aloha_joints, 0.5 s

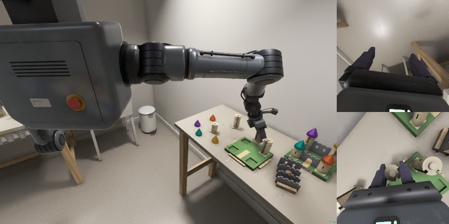R joints 57 88 -96 75 -48 -18 -10, 290 -780 942, 0 -45 -89, -100 0 0, 37. L joints 0 -1 17 99 -5 -99 -12, 419 348 875, 0 0 -100, 0 100 0, 94. Torso joints 557. Base. Camera -437 -318 1515, 86 6 -51, 5 -100 -3
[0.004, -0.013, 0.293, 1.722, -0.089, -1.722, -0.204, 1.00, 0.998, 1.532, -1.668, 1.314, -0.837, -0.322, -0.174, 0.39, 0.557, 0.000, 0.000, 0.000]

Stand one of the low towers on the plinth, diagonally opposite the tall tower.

[0.004, -0.013, 0.292, 1.722, -0.089, -1.723, -0.204, 1.00, 0.932, 1.678, -1.701, 1.549, -0.590, -0.334, -0.489, 0.01, 0.557, 0.000, 0.000, 0.000]
